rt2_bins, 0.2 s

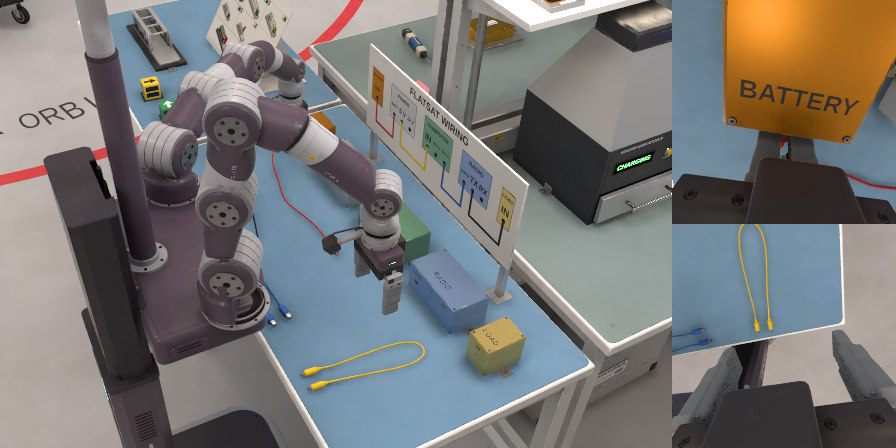R 289 -315 317, 0 0 -100, 0 -100 0, 94. L 484 524 46, -3 -1 -100, 3 -100 1, 13. Base. Camera -223 -1150 1349, 34 66 -67, 90 -45 1

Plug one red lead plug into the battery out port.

0 128 128 128 128 128 128 0 130 128 128 128 128 128 255 128 128 128
